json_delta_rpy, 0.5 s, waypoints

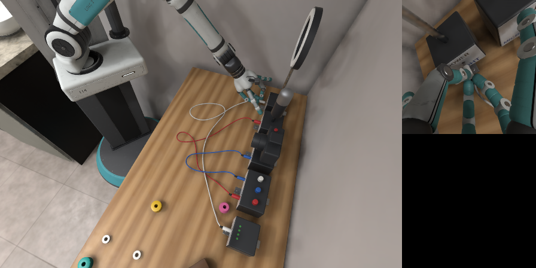R 481 589 54, 56 43 -70, -55 -43 -71, 7, tips 0 -9 144, 98 -32 140, 9 9 147, -9 11 147, -103 -33 138. Camera 868 65 719, -46 27 -85, 51 86 -1

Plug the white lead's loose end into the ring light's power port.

{"arm": {"position": {"x": 5.0, "y": 5.4, "z": -0.3}, "rotation": {"roll": 0.6, "pitch": -0.6, "yaw": 0.3}, "grip": 0.00, "thumb": {"thumb_x": 0.0, "thumb_y": 0.1, "thumb_z": 0.0}, "index": {"index_x": 0.1, "index_y": -0.1, "index_z": -0.1}, "middle": {"middle_x": -4.2, "middle_y": -3.6, "middle_z": -2.8}, "ring": {"ring_x": 3.4, "ring_y": -3.4, "ring_z": -2.8}, "little": {"little_x": -1.6, "little_y": -0.5, "little_z": -0.6}}}
